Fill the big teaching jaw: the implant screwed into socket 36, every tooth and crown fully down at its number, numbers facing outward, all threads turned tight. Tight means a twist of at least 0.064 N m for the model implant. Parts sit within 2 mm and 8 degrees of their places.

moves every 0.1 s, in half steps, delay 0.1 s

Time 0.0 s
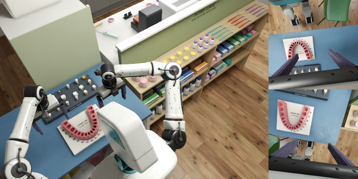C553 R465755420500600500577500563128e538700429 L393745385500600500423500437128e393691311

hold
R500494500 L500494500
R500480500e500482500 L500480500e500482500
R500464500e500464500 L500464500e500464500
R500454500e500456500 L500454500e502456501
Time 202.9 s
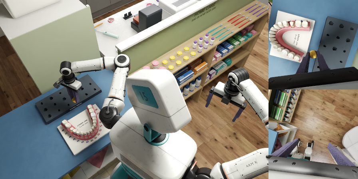C553 R599740395500600500579500439128e624685325 L400783444496600491407500536029e477717460

L497502420497426500500
L498500419499426502500
L500498420500426500500
L499500422498426499500
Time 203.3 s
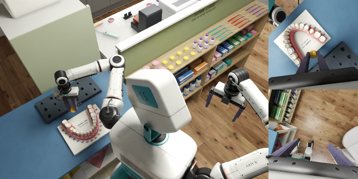C553 R599740395500600500579500439128e624685325 L399783429500600490401499488029e471718461

L499500422498428499500
L499500424500430500500
L500502433500436500500
L499504444498448499500
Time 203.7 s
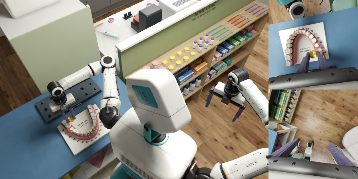C553 R599740395500600500579500439128e624685325 L399783412506600493422500438029e458719461

L499506462498464499500
L500506477500478500500
L500504490
L500500497499498502500
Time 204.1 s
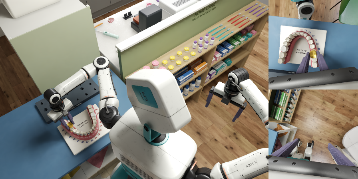C553 R599740395500600500579500439128e624685325 L399784405508600494439500421029e449719459

L500500500
hold
L500502500
L499510502
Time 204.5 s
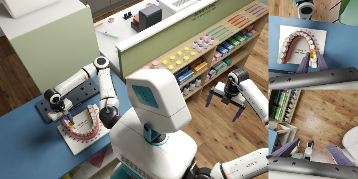C553 R599740395500600500579500439128e624685325 L399785405507600493439499421029e450720460

L499520502501500498500
L499530502
L499534502
L500528500
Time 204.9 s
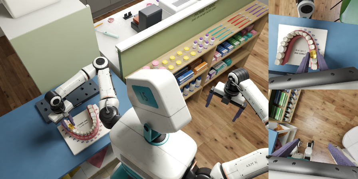C553 R599740395500600500579500439128e624685325 L399790405508599494439500421029e449720459

L500522500
L500516500
L500510500
L500506500
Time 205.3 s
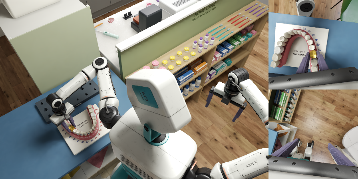C553 R599740395500600500579500439128e624685325 L399794405508599494439500421029e449720459

L500506500
hold
hold
L500500500
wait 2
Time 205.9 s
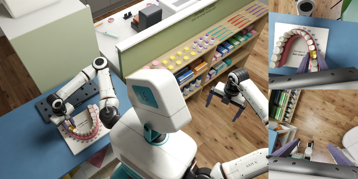C553 R599740395500600500579500439128e624685325 L399795405508599494439500421029e449720459

hold
L500500500500500500511
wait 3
L500496500
L500486500
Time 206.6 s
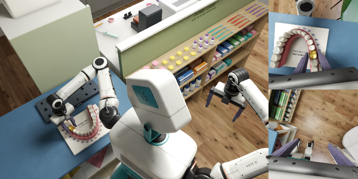C553 R599740395500600500579500439128e624685325 L399795405508599494439500421040e449720459

L500470500
L500448500
L500428500502500501540
L500418500503500502540
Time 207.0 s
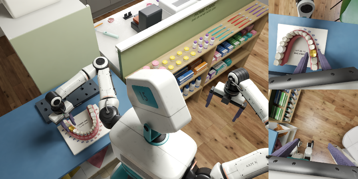C553 R599740395500600500579500439128e624685325 L399786405508600494439500421040e449719459

L499416502505500504540
L498418503505500506539e502458494
L498430503507500508500e509442492
L500450500505500506500e509452492
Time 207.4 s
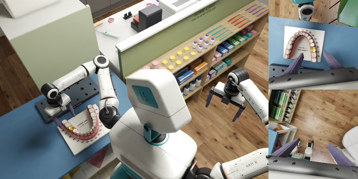C553 R599740395500600500579500439128e624685325 L398768406503600498439500421090e450711458

L500470500504500505500e506472495
L499488502502500501500
hold
hold
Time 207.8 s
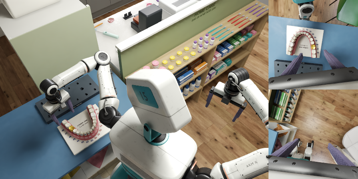C553 R599740395500600500579500439128e624685325 L398762406500600500439500421090e451708458

hold
hold
hold
hold
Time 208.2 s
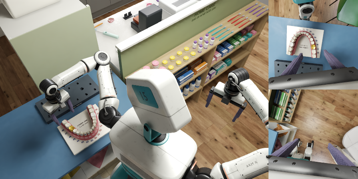C553 R599740395500600500579500439128e624685325 L398762406501600500439500421090e450708458

hold
hold
hold
hold
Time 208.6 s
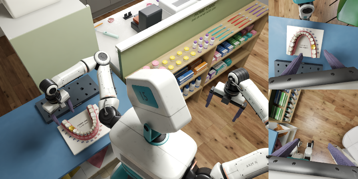C553 R599740395500600500579500439128e624685325 L398762406501600500439500421090e450708458

done
